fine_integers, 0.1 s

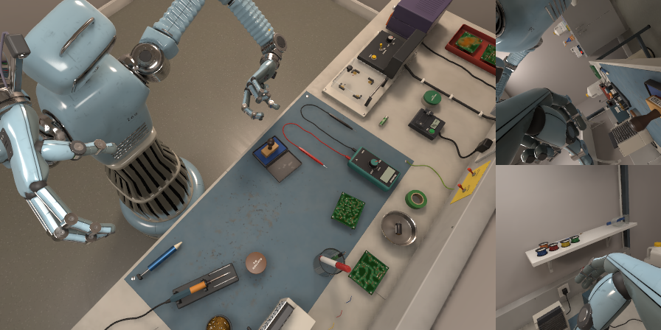R 460 -140 528, 48 57 -66, 73 -68 -5, 108, tips 16 23 126, 25 155 127, 7 155 127, -11 156 122, -28 156 103. L 419 341 170, 96 -24 -10, 24 97 -7, 46, tips 16 -58 127, 25 -121 127, 7 -120 128, -9 -63 71, -21 -61 63. Camera 732 -122 968, -27 32 -91, 76 65 0
45953,-13988,52755,-23639,-10053,-10336,10800,1609,2281,12634,2491,15525,12731,654,15509,12731,-1140,15581,12247,-2802,15588,10297,41860,34084,16975,1494,16697,-2394,4581,1581,-5815,12739,2549,-12052,12733,728,-12040,12779,-946,-6279,7125,-2074,-6087,6281

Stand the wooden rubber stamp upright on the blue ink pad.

45980,-14006,52735,-23646,-10043,-10340,10800,1608,2282,12634,2492,15526,12730,655,15507,12731,-1141,15580,12247,-2803,15589,10297,40328,35830,17965,1504,16689,-2443,4571,1563,-5781,12699,2544,-12043,12737,729,-12022,12776,-1005,-6285,7118,-1986,-6098,6266
